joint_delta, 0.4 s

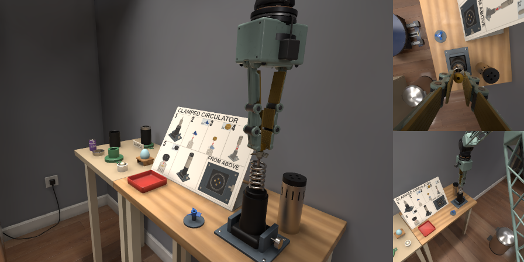R joints 26 38 95 0 47 -99, 756 -359 264, 0 0 -100, 95 -30 0, 23. Torso joints 154. Camera 308 -610 395, 68 70 -23, 72 -69 3

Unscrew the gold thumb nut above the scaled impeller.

R500500499501502112477
